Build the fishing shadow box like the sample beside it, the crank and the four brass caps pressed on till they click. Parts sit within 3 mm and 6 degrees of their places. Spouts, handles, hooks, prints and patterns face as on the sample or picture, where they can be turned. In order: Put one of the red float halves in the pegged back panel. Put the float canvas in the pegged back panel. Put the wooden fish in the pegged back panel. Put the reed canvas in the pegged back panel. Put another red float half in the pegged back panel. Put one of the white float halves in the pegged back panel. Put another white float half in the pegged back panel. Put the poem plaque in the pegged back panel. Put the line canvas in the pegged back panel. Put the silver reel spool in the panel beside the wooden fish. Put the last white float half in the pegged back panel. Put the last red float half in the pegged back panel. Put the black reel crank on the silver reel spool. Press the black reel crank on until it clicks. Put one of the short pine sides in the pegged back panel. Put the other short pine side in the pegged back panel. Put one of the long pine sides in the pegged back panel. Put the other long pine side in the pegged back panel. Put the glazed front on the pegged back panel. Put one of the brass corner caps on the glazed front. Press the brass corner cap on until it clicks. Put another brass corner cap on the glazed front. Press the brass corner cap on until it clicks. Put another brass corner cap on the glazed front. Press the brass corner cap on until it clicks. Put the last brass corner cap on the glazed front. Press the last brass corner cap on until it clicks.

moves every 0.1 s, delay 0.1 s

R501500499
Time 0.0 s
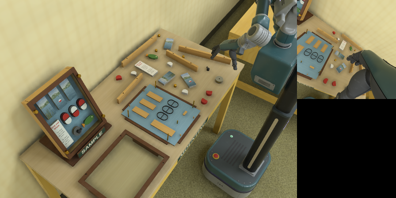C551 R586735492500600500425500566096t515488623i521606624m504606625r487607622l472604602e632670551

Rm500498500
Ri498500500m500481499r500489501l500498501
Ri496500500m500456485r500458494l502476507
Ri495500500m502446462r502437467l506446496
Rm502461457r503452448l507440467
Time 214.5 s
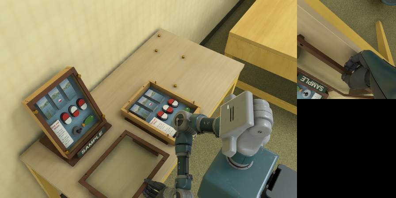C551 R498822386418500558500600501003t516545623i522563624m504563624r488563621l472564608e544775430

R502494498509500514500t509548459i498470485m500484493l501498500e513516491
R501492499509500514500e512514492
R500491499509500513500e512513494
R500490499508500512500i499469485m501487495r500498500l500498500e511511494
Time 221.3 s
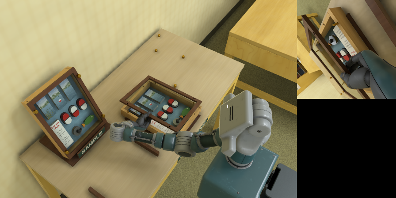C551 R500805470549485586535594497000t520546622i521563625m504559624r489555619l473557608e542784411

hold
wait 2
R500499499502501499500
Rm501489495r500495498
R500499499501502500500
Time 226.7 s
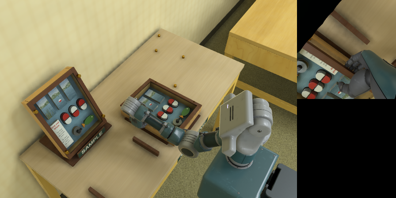C551 R499814470549555567468584455031t515524624i521570625m504570625r488571622l473570608e548787413

R499504496497500502500l500501501
R498503496498500501500l500502501
R497503495499500501500
R497502494r501498500
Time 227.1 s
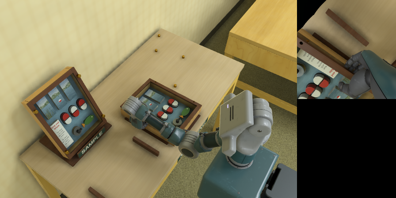C551 R498816469548558565466581452031t515524624i521570625m504570625r487571622l473572609e548788412

R497502494e501500504
R497502494e502499506
R497502495i501499500e501499506
R498502495m501498500r500501500e500499502
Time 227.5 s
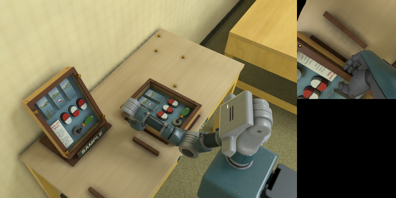C551 R497818467548559565466581452032t515524624i521571625m504572626r488570622l473572609e548788414

R498502495i500499500
R498503495m500499500
R497502494m499501500
R497500494
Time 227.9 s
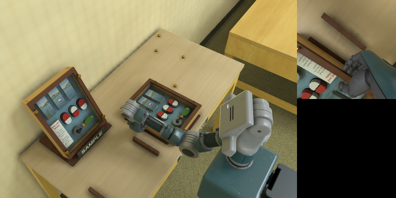C551 R496819465548559565466581452030t515524624i521569625m504569625r488571622l473572609e548788413

R497499494
hold
hold
hold
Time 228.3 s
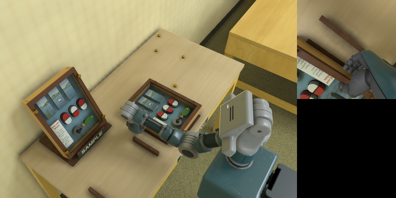C551 R495819464548559565466581452031t515524624i521569625m504570625r488571622l473572609e548788412

R500494499
R500489499
R500486499
R501488498
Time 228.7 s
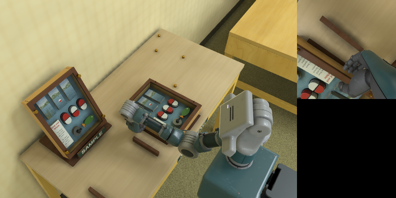C551 R494816464548559565466581452031t515524624i521569625m504570625r488571622l473572609e547787413

R501492498
hold
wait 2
Rt500499501i500502501m500499500
R500499499t500491502i499511502m501491494r500495497l500499500
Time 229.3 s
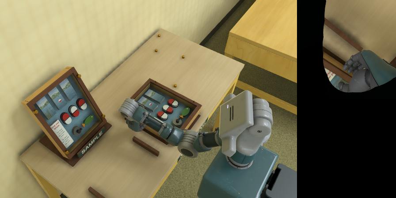C551 R495814464548559565466581452031t515523624i521570626m504570625r488571622l473572609e547787413

Rt500479502i497523502m501478478r501478485l503486495
Rt500471499i495529498m502478463r502472467l506471480
Rt500474497i495523496m503486461r502478455l505471463
Rm501497477r501493464l501483461
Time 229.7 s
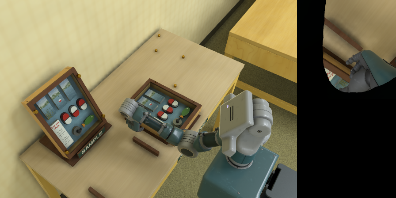C551 R495814464548559565466581452063t515494625i516601625m506545587r490540586l477542587e547787413

Rm500499489r500500481l501497476
Rm500499495
Rr500500498l501500497
Rl501500497
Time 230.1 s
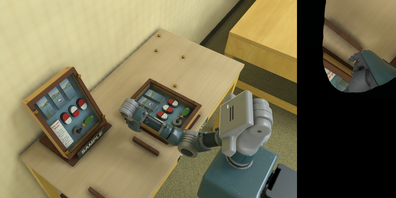C551 R495814464548559565466581452071t515488623i515605624m506543575r490540567l478539563e547787413

Rr500500499l501500498
R501497500t500508502i500491502l500501498
R504489505500501500500t500514502i500485502
R508482513498504501500t500514501i500485501l500500499
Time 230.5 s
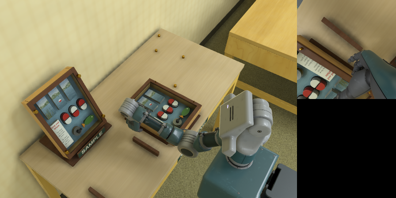C551 R495812465548559565466581452059t515496625i515596626m506543575r490540566l478539560e547786414

R514483528496512504500t500510500i500489500
R520489539494520506500t500508499i500489500
R523494546493525508500t500510500i500489500
R524496545492527509500t500511500i500489500
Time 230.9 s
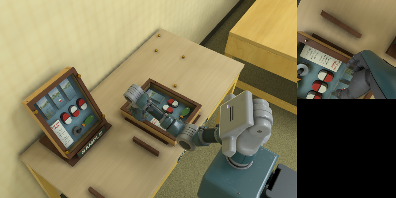C551 R502808478557567548449574456038t515509625i515580626m506543574r490540566l478539560e546782422

R523497543493527510500t500511500i500495500
R522498540494527511500t500509500i500495500
R521498539496528512500t500507499i501488498m500500499r500500499l501500499
R521498537497528512500t500498500i500498500m500501500r501500500l501500500
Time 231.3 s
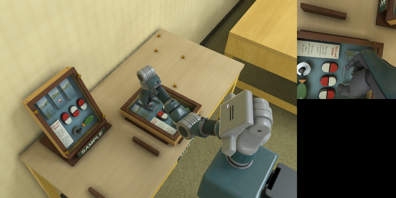C551 R512808494558579519425561475021t515521624i515571625m506543574r490540566l479539560e547776433

R521498536498528512500t500501500i500499500
R521498535499527512500i499504500m500500501
R521498535501528512500i500501500r499500500e507491515
R521498534502528512500
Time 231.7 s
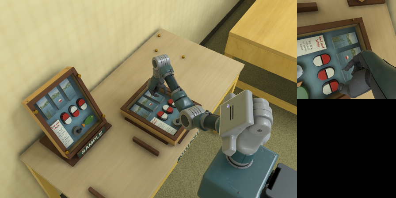C551 R520808508547588496412547506021t515522624i515571625m506543575r490540566l479539560e551772440

R521498533503528512500
R522498534505527512500
R522498534506527512500
R523499534507527511500
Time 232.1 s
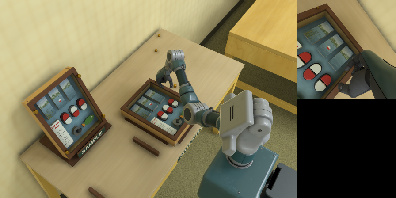C551 R527807522527595486415531542021t515522624i515572625m506543575r490540566l479539560e555771444

R523502534507528510500
R523507535508528509500
R523515535509528509500
R521523532510527508500
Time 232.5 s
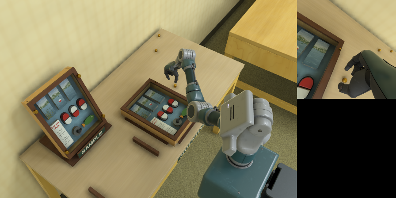C551 R536811537509599489434514574021t515522624i515572625m506543575r490540566l479539560e559771445

R516532524510524506500
R511537515509520504500
R505535506506513502500
R502527501504506501500e501503496
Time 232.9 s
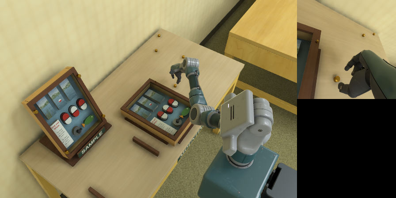C551 R541824545500600498457502590021t515522624i515572625m506543575r490540566l479539560e562776443

R500514498502502500500e499500499
hold
hold
hold
